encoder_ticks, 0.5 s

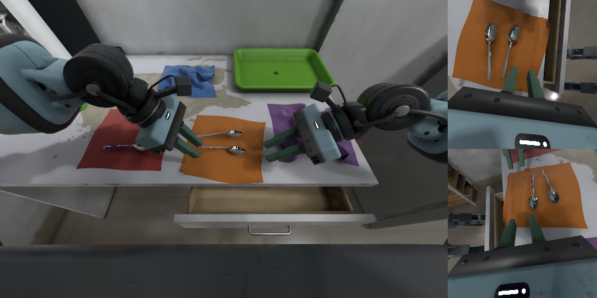R joints 118 62 -86 126 -67 47 -38, 432 -110 180, -2 77 -64, 100 1 -2, 28. L joints 127 45 -88 122 -78 62 -23, 439 67 181, -5 -52 -85, -99 11 -1, 22. Torso joints 239. Base. Head 0 57. Camera 234 0 497, 54 0 -84, 0 -100 0
3386,2754,1074,3482,1288,2578,1615,28,3495,2561,1044,3432,1162,2752,1790,22,239,0,0,2048,2047,2701

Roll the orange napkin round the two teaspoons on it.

3377,2723,1114,3351,1361,2651,1515,28,3565,2389,1012,3315,1157,2889,1820,22,239,0,0,2048,2045,2699
